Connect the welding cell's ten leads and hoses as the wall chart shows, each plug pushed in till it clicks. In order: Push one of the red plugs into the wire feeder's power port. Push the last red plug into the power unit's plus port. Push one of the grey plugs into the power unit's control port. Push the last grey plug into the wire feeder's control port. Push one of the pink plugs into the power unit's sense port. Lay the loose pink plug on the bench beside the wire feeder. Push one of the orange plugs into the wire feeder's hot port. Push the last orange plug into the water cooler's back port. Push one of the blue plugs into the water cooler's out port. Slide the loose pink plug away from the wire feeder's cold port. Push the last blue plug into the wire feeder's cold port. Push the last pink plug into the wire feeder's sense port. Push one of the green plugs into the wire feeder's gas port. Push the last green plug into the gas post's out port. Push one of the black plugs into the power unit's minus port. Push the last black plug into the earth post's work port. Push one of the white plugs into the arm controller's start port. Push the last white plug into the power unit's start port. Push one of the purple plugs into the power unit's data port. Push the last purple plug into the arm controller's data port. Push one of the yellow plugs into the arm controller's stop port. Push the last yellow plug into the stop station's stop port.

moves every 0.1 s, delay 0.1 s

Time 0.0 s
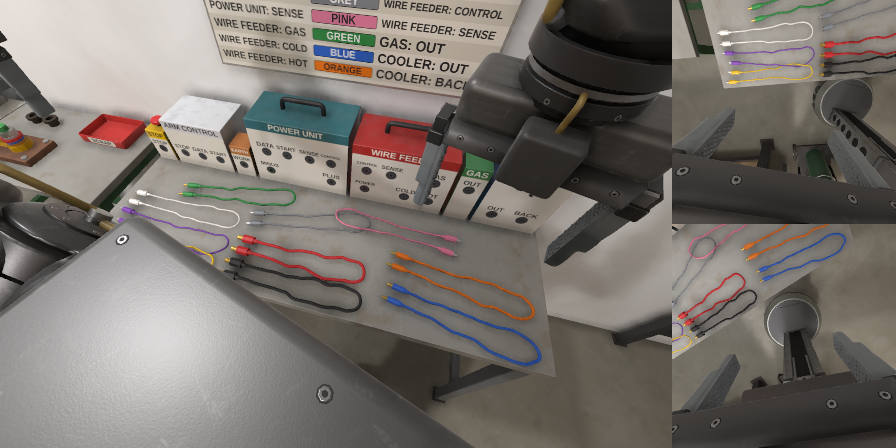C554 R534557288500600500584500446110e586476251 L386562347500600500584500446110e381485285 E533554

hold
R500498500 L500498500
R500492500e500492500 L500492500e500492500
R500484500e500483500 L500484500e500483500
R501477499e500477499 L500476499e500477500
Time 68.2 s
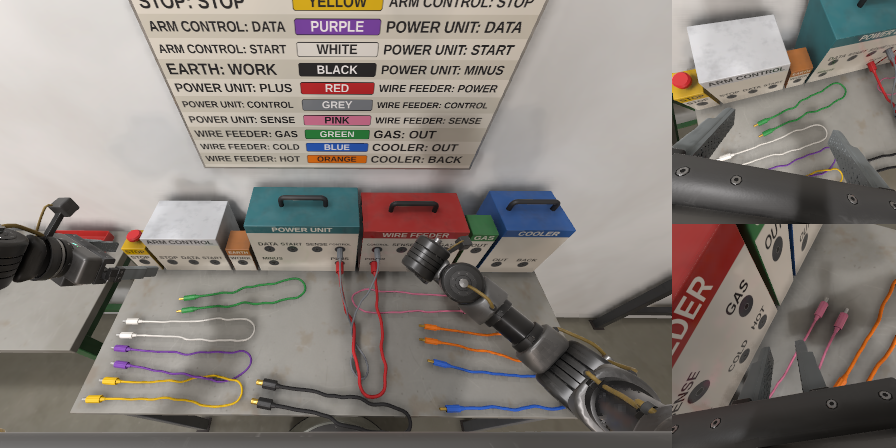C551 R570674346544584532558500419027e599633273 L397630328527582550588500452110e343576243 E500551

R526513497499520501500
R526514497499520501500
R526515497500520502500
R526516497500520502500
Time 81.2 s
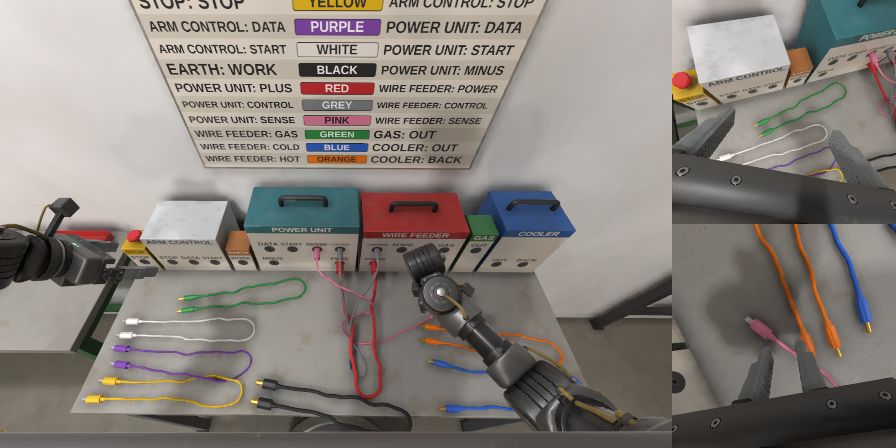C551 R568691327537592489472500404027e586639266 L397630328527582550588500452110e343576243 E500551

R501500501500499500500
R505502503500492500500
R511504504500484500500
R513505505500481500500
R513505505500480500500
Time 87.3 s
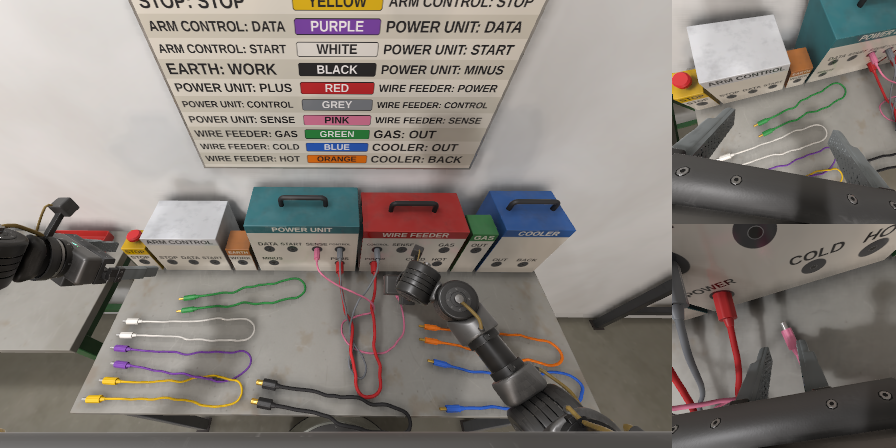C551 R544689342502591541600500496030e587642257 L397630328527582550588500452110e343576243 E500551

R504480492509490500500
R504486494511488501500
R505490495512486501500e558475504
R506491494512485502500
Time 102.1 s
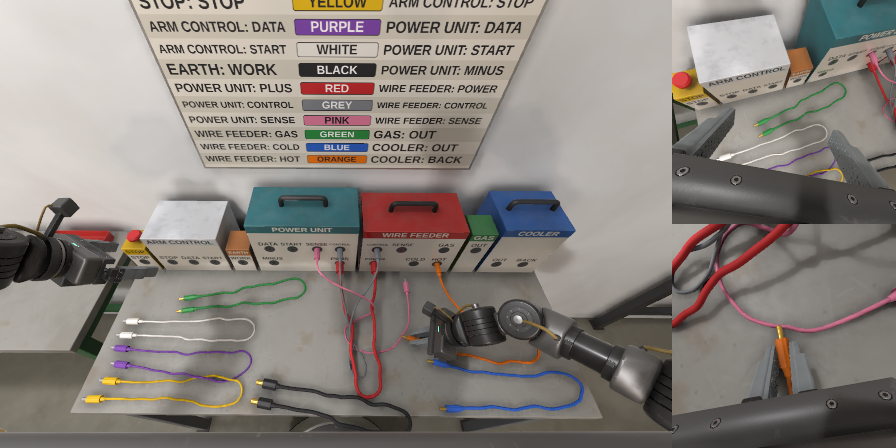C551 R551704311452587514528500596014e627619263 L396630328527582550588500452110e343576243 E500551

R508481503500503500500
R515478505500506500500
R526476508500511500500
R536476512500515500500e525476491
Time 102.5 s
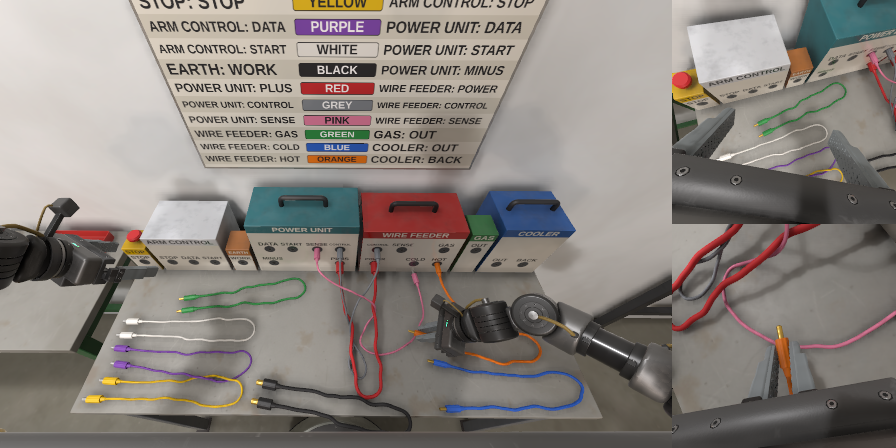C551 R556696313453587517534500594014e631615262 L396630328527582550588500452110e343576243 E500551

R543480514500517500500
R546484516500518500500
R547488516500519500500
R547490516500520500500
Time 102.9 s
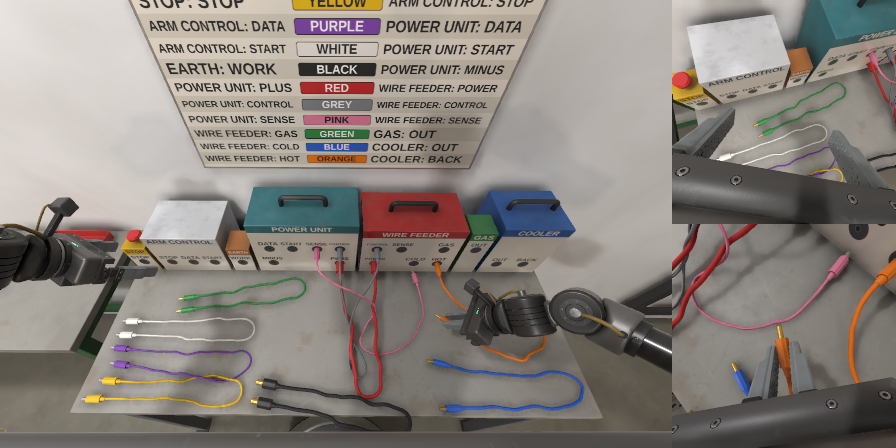C551 R576687320460587529559500581014e642603256 L396630328527582550588500452110e343575243 E500551

R546493517500520500500
R545495516500519500500
R545497517501520500500
R545498517501520500500
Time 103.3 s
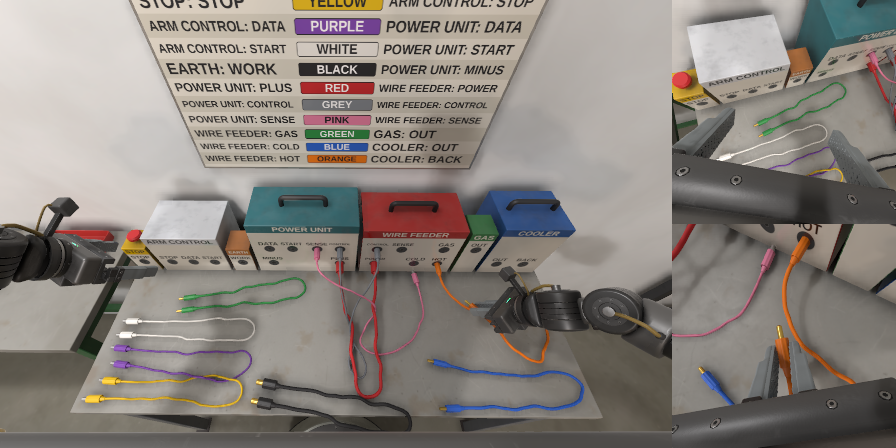C551 R595685327469587539579500561014e647597252 L396630328527582550588500452110e343575243 E500551

R545499518500520500500
R546500518500519499500
R545502519500519499500
R546503520500519500500
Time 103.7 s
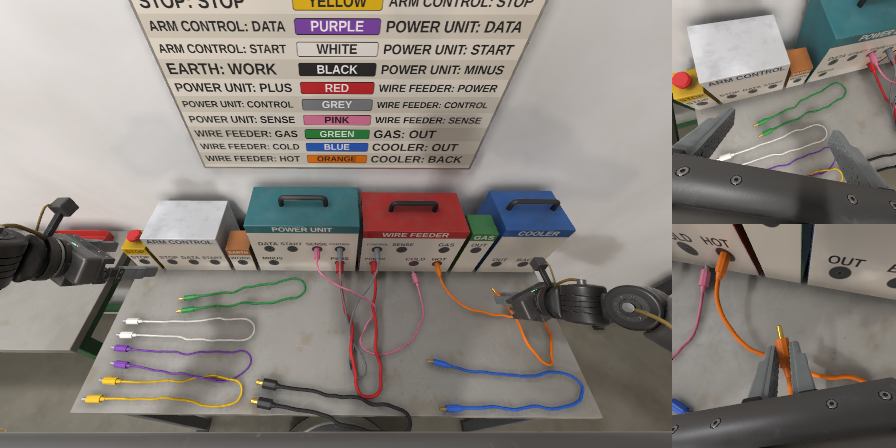C551 R614685335482587546593500536014e648595251 L396630328527582550588500452110e343575243 E500551

R546505521500519500500
R547507523500519499500
R542510523500518499500
R535511523500515500500
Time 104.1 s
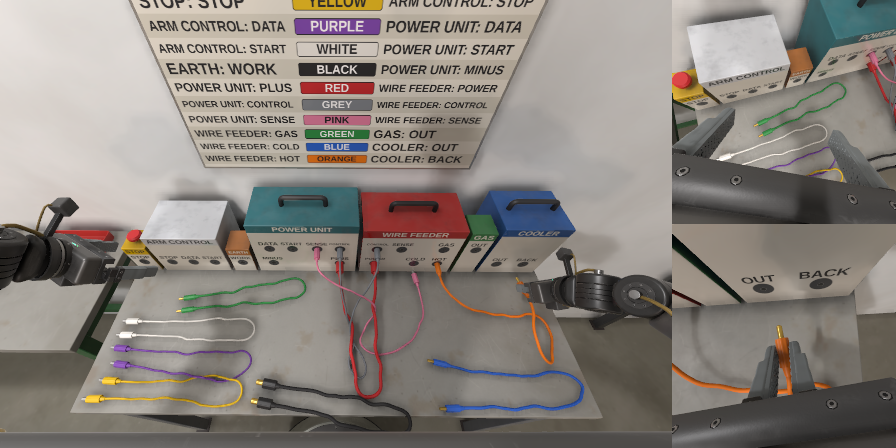C551 R630687343493587549599500513014e646597253 L396630328527582550588500452110e343575243 E500551

R525511521500511500500
R517510517500507499500
R509509513
R504507510
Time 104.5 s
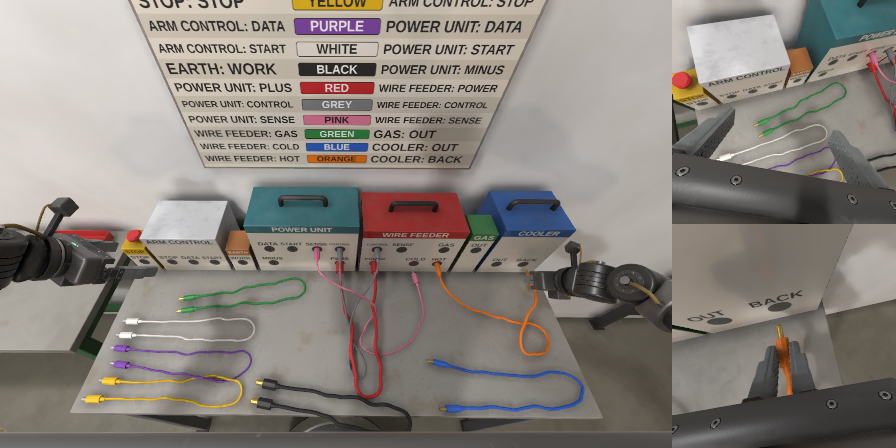C551 R640692351500587550600500499014e642602260 L396630328527582550588500452110e343575243 E500551

R501504506
hold
R500500500
hold
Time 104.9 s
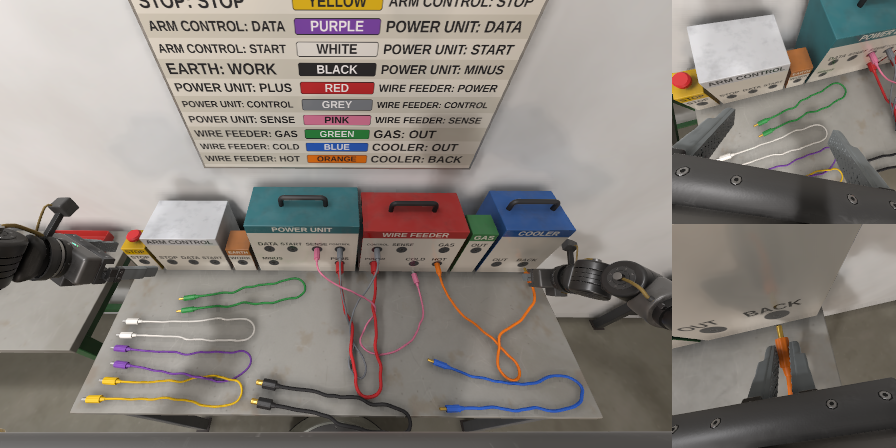C551 R641694353501587550600500499014e639604263 L396630328527582550588500452110e343575243 E500551

hold
hold
hold
hold
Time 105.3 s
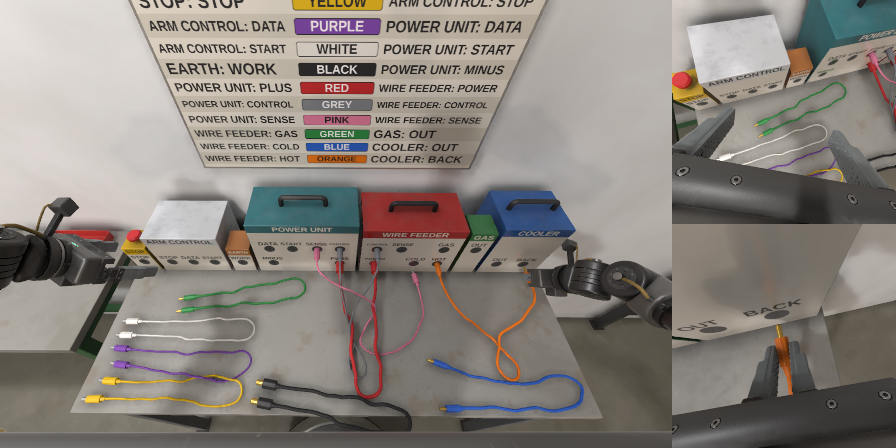C551 R641694353501587550600500499014e639604263 L396630328527582550588500452110e343575243 E500551

R500500503
R501500506500499500500
R501500507
R500500508
R500500508
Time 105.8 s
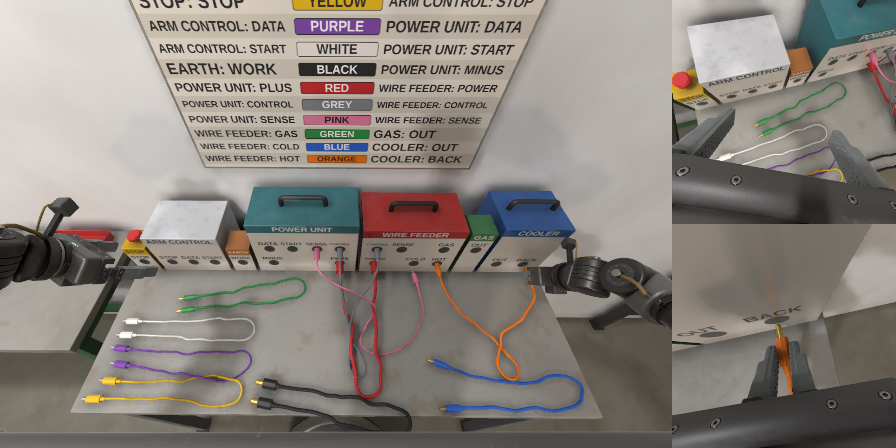C551 R641694355500587550600500500014e638605266 L396630328527582550588500452110e343575243 E500551

R500499508
hold
R500500503
hold
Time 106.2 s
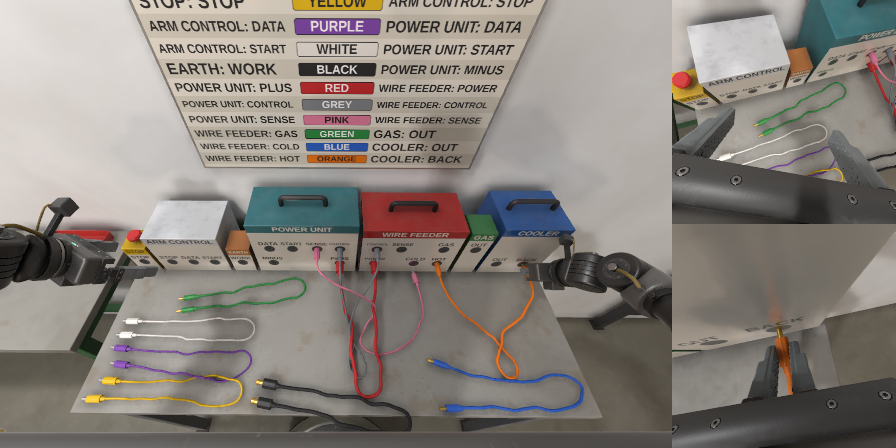C551 R641694358500587549600500500014e637605268 L396630329527582550588500452110e343575244 E500551

hold
R500500509
R500500516
R500500515
R500500513
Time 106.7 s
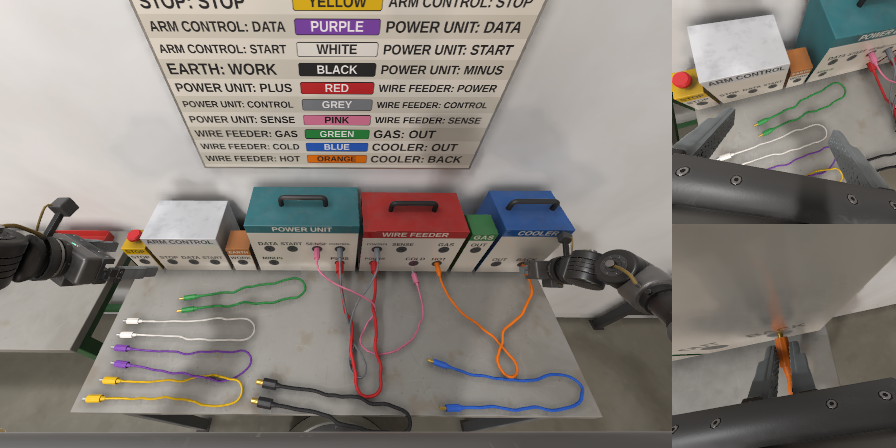C551 R641694360500587549600500500014e636605271 L396630329527582550588500452110e343576244 E500551

hold
hold
R500500505
R500500501502500500516e504497495
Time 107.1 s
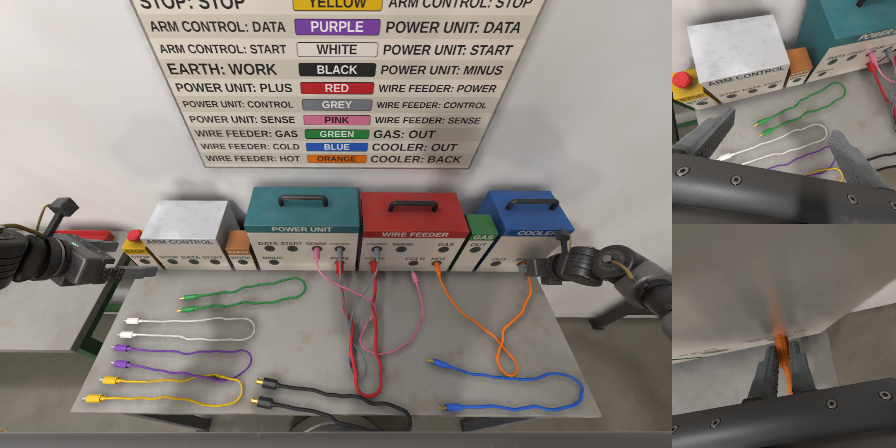C551 R641694361500588548600500500014e635605273 L397630329527582550588500452110e343576244 E500551

R500500500
hold
hold
R501497497 L501499499
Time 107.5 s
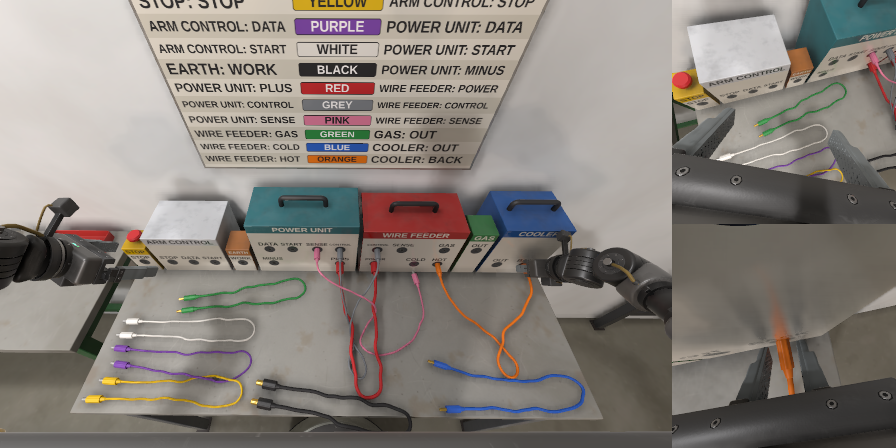C551 R641694360500587549600500500030e636605270 L396630328527582550588500452110e343576243 E500551

R501489492
R500480486
R495475478500497500500 L500500500
R487475472500492500500 L499500499
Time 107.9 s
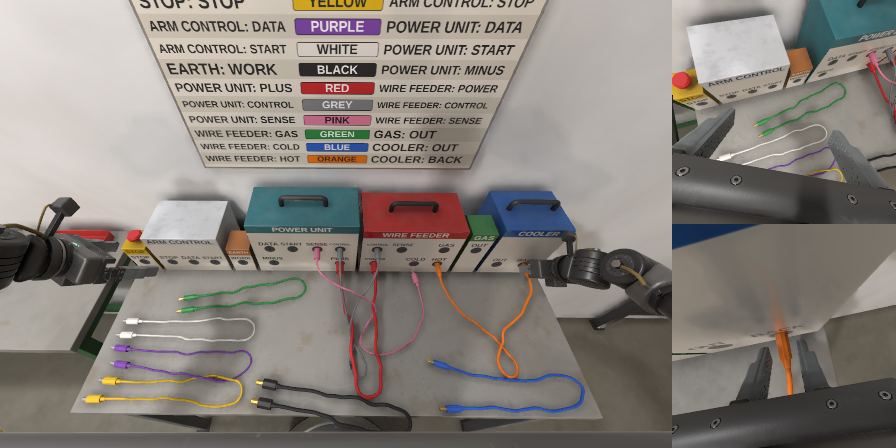C551 R641688356500587550600500500030e642600263 L397630328527582550588500452110e343576243 E500551

R479479466500487500500
R474485464500483501496
R471491463500481501500
R471495464500480501500
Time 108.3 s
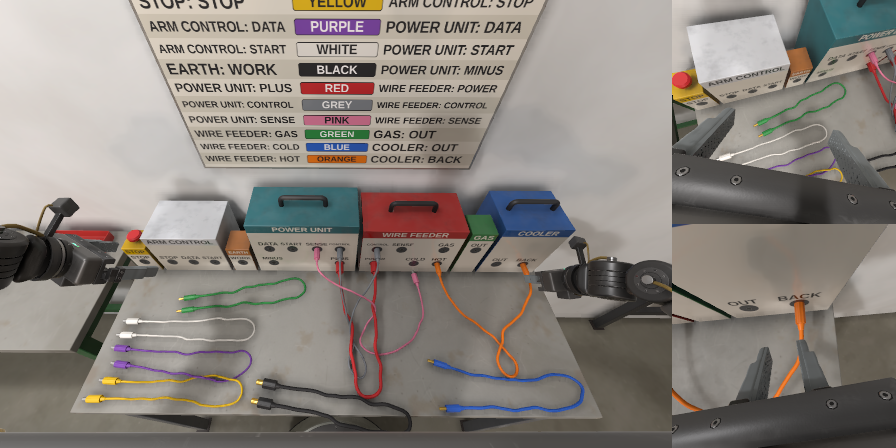C551 R634681344492587549599499516030e648593255 L397630328528582550588500452110e343576244 E500551

R470497465500480501500
R471498466500481500500
R471499467500481500500
R471501467500480501500
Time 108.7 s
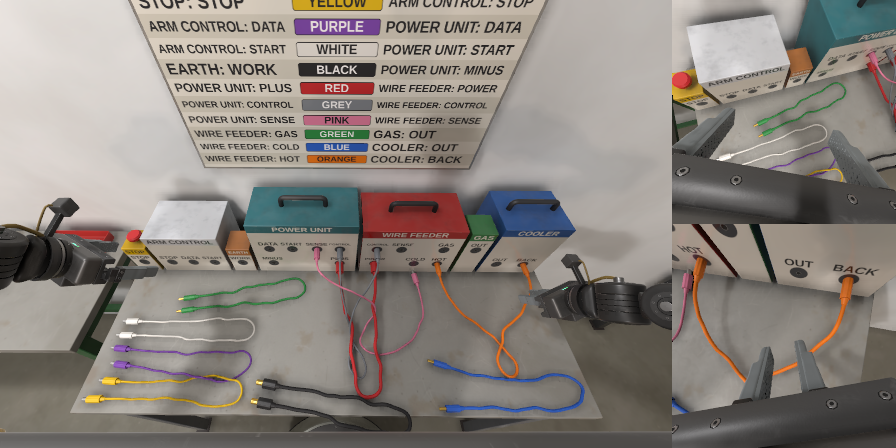C551 R620679328478587544589499545026e653585246 L396630328527582550588500452110e343576243 E500551

R472502468500480501500
R473502468500481500500
R472502469500481500500
R472503469500481500500
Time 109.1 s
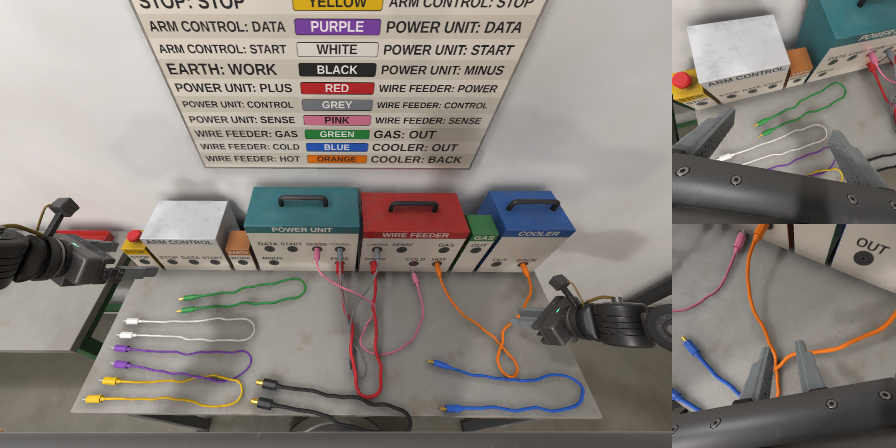C551 R610680316467587538575500566026e654583244 L397630328527582550588500452110e343576243 E500551

R473504468500481500500
R472505467499481501500
R472505468499481501500
R472505468500481500500
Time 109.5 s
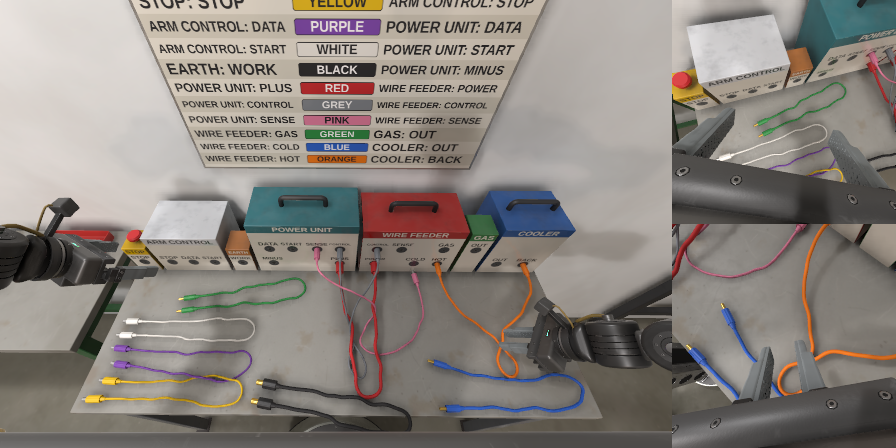C551 R597682301457587526552500586026e654583242 L397630328527582550588500452110e343576243 E500551

R472506468500481500500
R471507467500481500500
R470508466500481500500
R470509465500481500500
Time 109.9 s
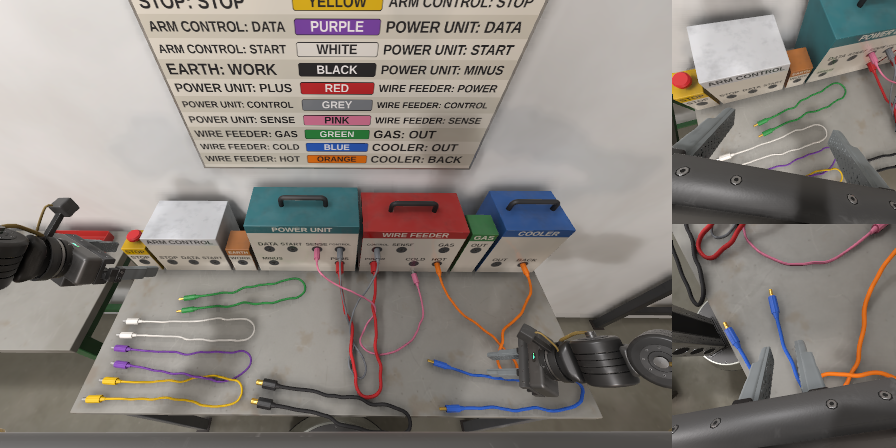C551 R587684289452587515530500595026e653586242 L397630328527582550588500452110e343576243 E500551

R472510468499483500500
R475510472499485500500
R480511478500488500500e493514503
R487510484500491500500
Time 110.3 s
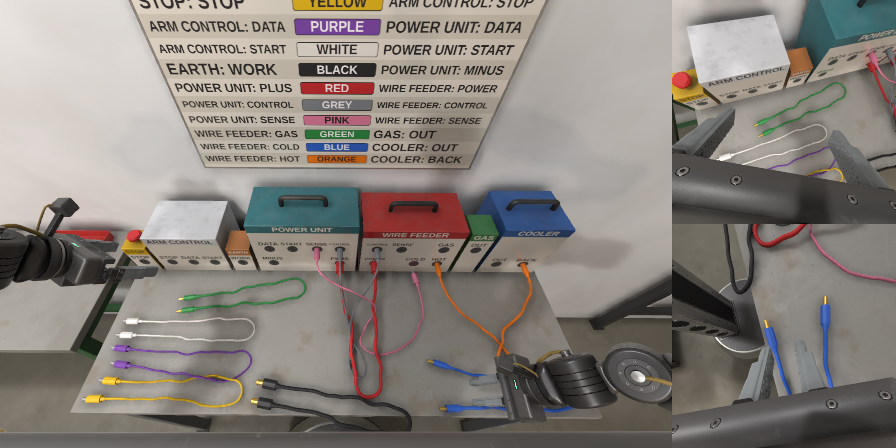C551 R575688276450587503505500600026e650593242 L397630328527582550588500452110e343576243 E500551

R494507492
R498503497
hold
hold
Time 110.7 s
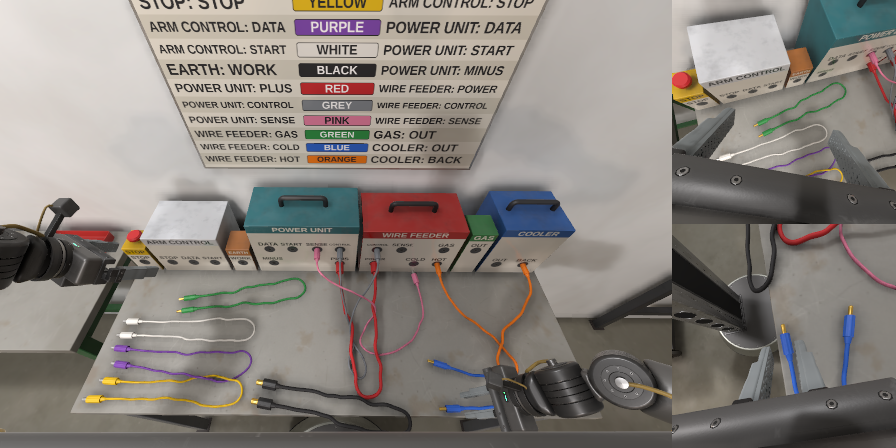C551 R571691272450587499497500600026e649596243 L397630328527582550588500452110e343576243 E500551

R495514500
R491527500500500499500
R492528500
R498521501
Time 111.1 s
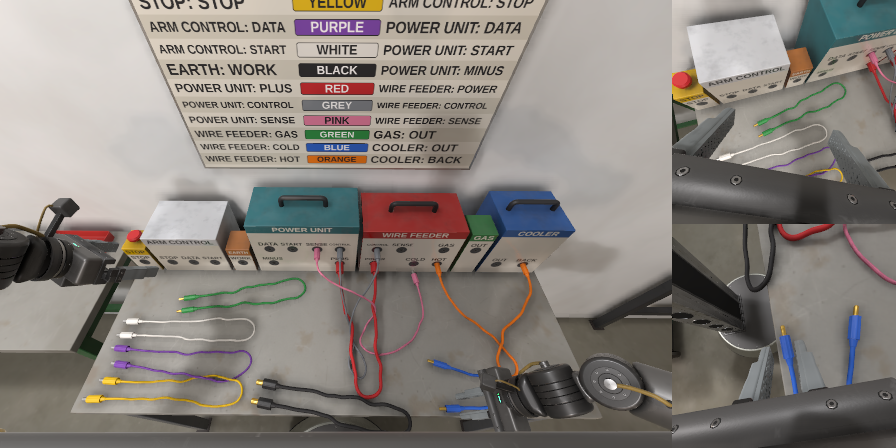C551 R569696272450587499497500600026e646601243 L397630328527582550588500452110e343576243 E500551

R500515500
R500511499
R501507500
R500504500
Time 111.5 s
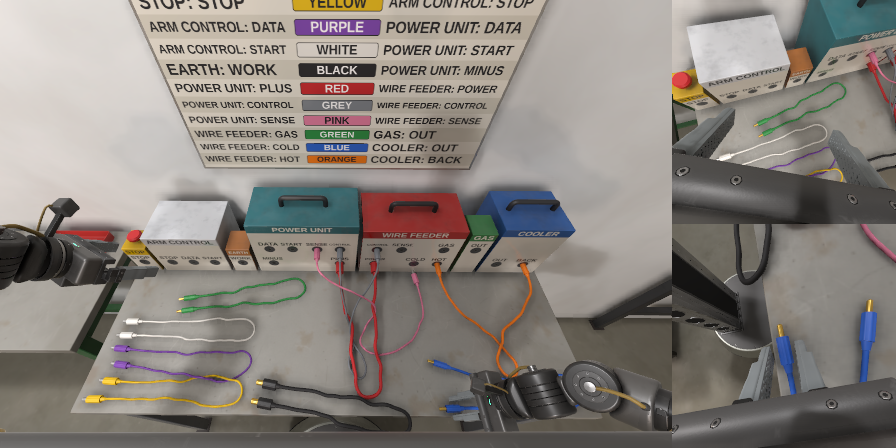C551 R569703272451587499497500600026e643606242 L397630328527582550588500452110e343576243 E500551

hold
R500500500
R500500500500500500474
hold
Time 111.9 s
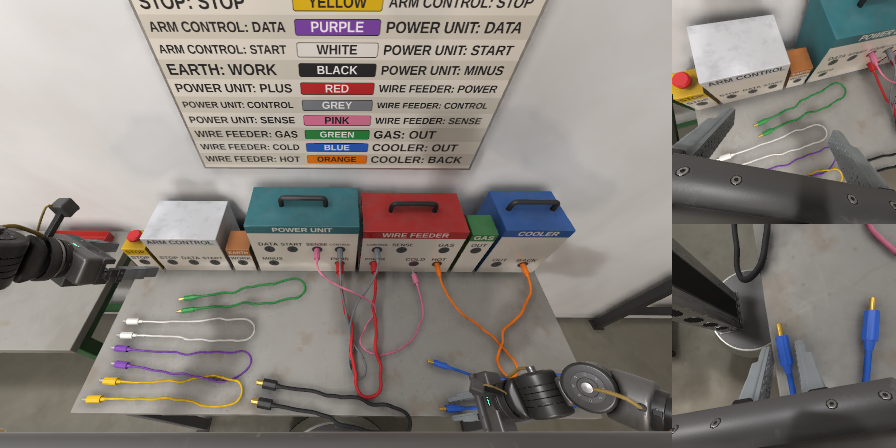C551 R569705272451587499498500600026e643606242 L397630328527582550588500452110e343576243 E500551

R500500500
hold
R500499501
R501494501
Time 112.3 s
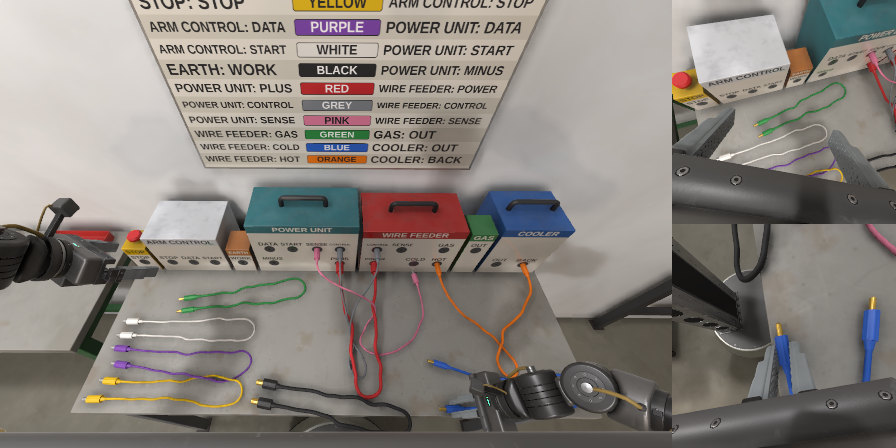C551 R569705272451587499497500600014e643606242 L397630328527582550588500452110e343576243 E500551

R502487502
R505481506500503500500
R508478512500507500500
R513477519500512500500
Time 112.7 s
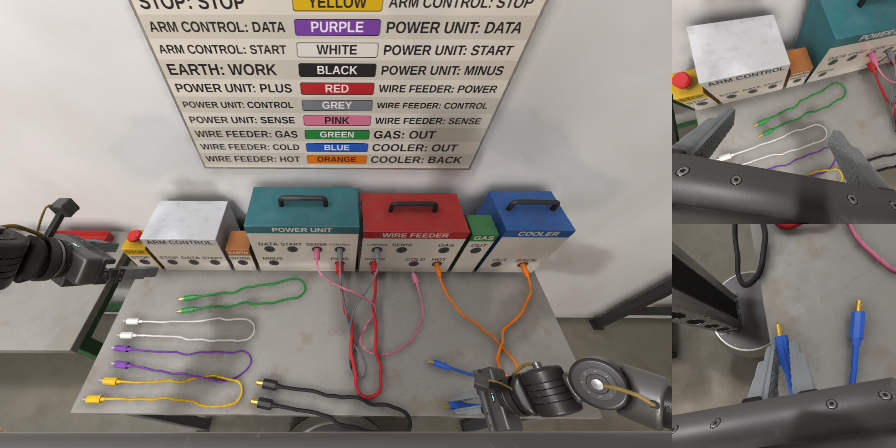C551 R571698274451587501502500600014e646601243 L397630328527582550588500452110e343576243 E500551

R518477526500516500500
R522480530500519501500
R522485531500519501500
R522489532500519500500
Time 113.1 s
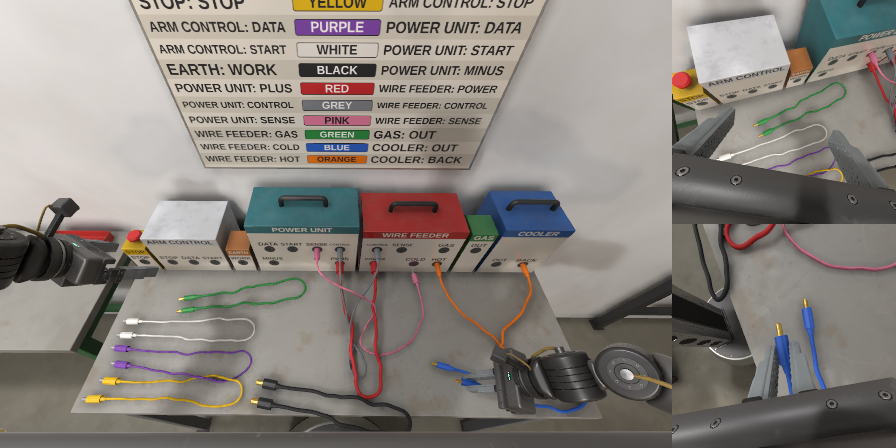C551 R578690284452587511524500597014e649595242 L397630328527582550588500452110e343576243 E500551

R522491532500519500500
R522493531501519500500
R522494531501519500500
R522496531500520500500
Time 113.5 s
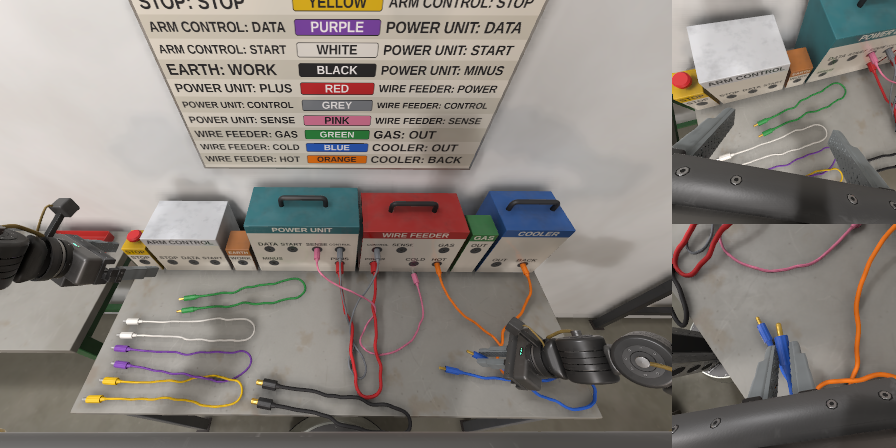C551 R588686299458587526552500585014e652590242 L397630328527582550588500452110e343576243 E500551

R522497530500519500500
R522498530501519500500
R522498531501519500500
R521500531500519500500
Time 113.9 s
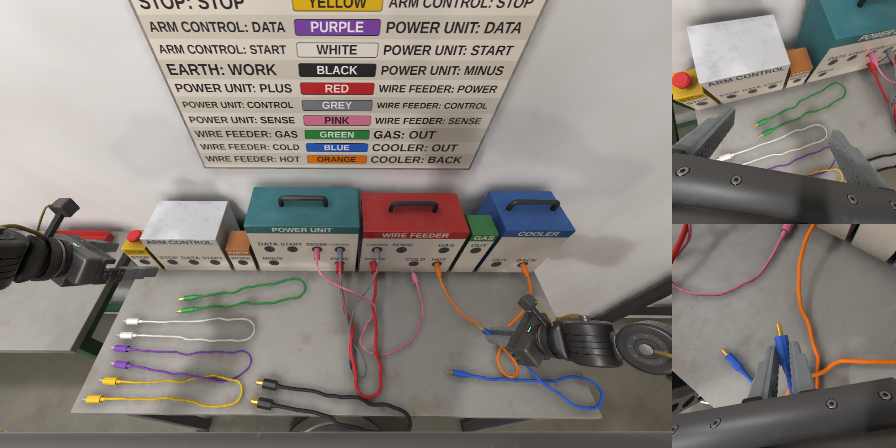C551 R596686310465587535571500570014e652590243 L397630328527582550588500452110e343576243 E500551

R521500531500519500500
R521501530500519500500
R522502531501519500500
R522503531501519500500
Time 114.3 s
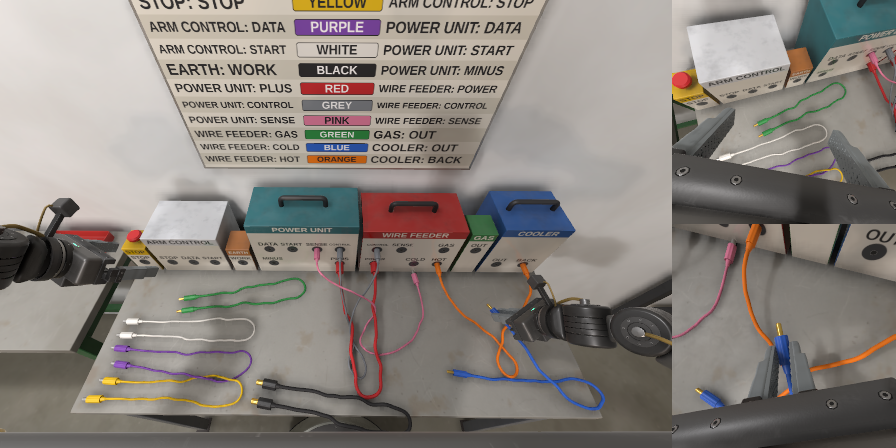C551 R605686323475586544588501548014e650593245 L397630328527582550588500452110e343576243 E500551

R521504532500519499500
R521505534500519499500
R521507534500519500500
R520509534500519500500
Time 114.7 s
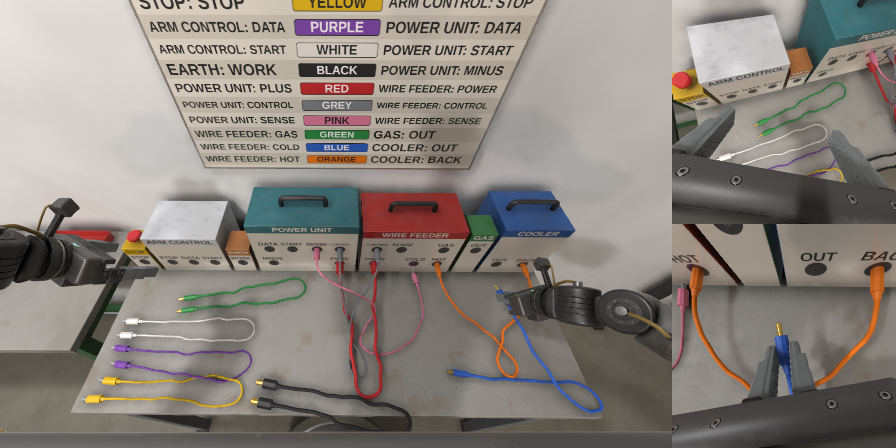C551 R615688339490586550598500520014e645601252 L397630328527582550588500452110e343576243 E500551

R517510532500517500500e485516521
R512510527501512499500
R509509521501508499500
R505508516
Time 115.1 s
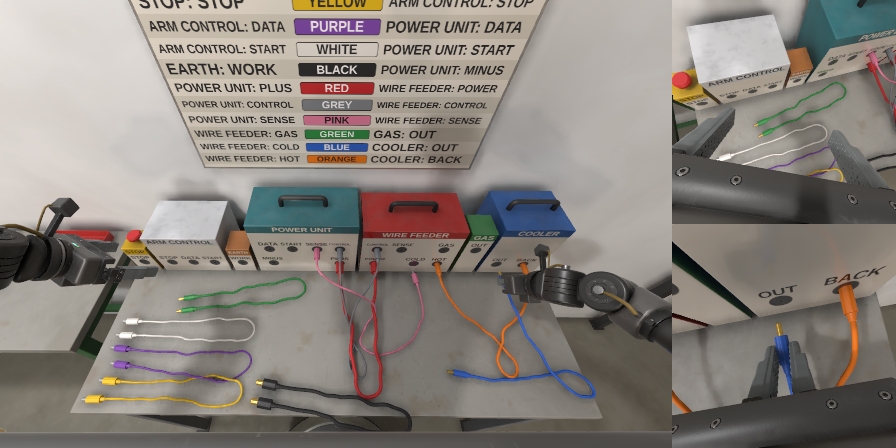C551 R620692349499586551600500502014e640606258 L397630328527582550588500452110e343576243 E500551

R502506512
R500504506
hold
R500500500
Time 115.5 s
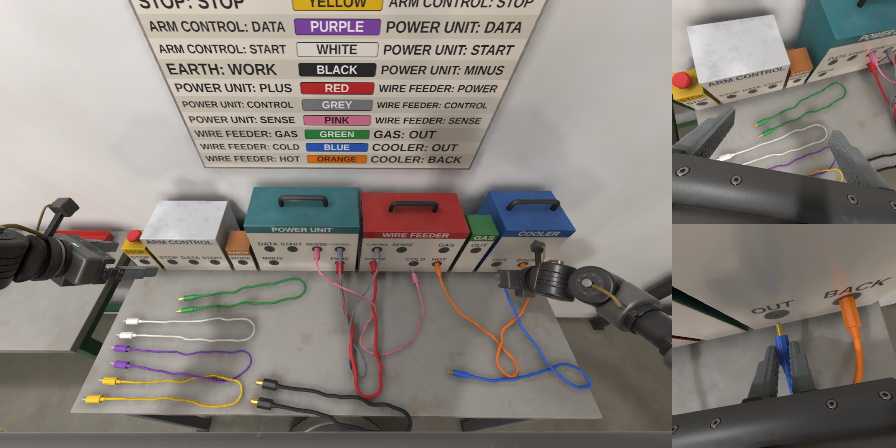C551 R621694353500586551600500500014e636609261 L397630328527582550588500452110e343576243 E500551

hold
R500500500
R500500503499501500500
R500500506
R500500508
R500500507
